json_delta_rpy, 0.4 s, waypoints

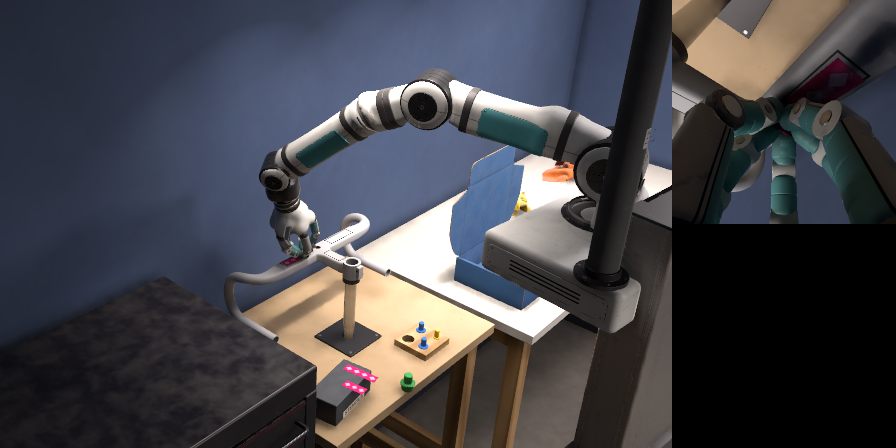R 704 187 230, 5 -34 -94, 98 -18 11, 11, tips 0 -14 146, 7 -2 146, 8 12 146, -7 10 146, -11 -3 147. Base. Camera -636 1321 1251, 65 -60 -47, -66 -75 4

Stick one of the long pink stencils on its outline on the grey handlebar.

{"arm": {"position": {"x": 0.1, "y": -3.8, "z": -3.7}, "rotation": {"roll": 0.1, "pitch": 0.2, "yaw": 0.0}, "grip": 0.10, "thumb": {"thumb_x": 0.0, "thumb_y": -2.4, "thumb_z": -0.3}, "index": {"index_x": 2.0, "index_y": -1.0, "index_z": 0.0}, "middle": {"middle_x": 2.0, "middle_y": 1.9, "middle_z": 0.7}, "ring": {"ring_x": -1.2, "ring_y": 1.3, "ring_z": 0.2}, "little": {"little_x": -2.5, "little_y": -1.1, "little_z": -0.1}}, "base": {"forward": -0.2, "left": 0.2, "turn_left": 0.0}}
